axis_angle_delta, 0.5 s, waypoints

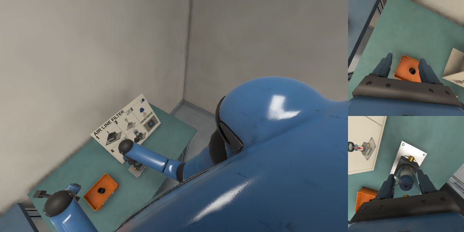R 436 -38 939, 0 0 -100, -65 -76 0, 58. L 461 286 1039, 44 24 -86, 47 -88 0, 69. Base. Camera 86 -48 1763, 46 -39 -80, -65 -76 0

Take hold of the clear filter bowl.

right position: 0.0 0.0 0.0; rotation: 0.00 0.00 -1.00 30.6; gripper: 3.8
left position: 0.0 0.0 0.0
base: 0.0 0.0 0.0
